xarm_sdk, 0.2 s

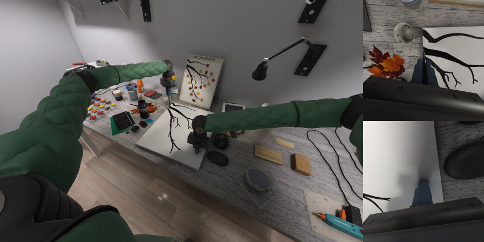R 576 103 789, 0 0 -100, -6 -100 0, 0. L 937 444 898, 0 0 -100, -31 -95 0, 7. Base. Head 21 41. Camera 143 34 1395, 70 27 -66, 35 -93 0
right.set_servo_cartesian([576.0, 102.5, 789.1, -179.8, 0.0, -3.4])
right.set_gripper_position(0)
left.set_servo_cartesian([936.7, 444.0, 898.3, -179.7, -0.1, -18.0])
left.set_gripper_position(54)
base.move(0.0, 0.0, 0.0)
head.move(20.8, 40.7)

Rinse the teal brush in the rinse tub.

right.set_servo_cartesian([575.9, 102.5, 786.0, -179.9, 0.0, -3.4])
right.set_gripper_position(4)
left.set_servo_cartesian([925.5, 444.6, 900.4, -179.8, 0.0, -18.0])
left.set_gripper_position(0)
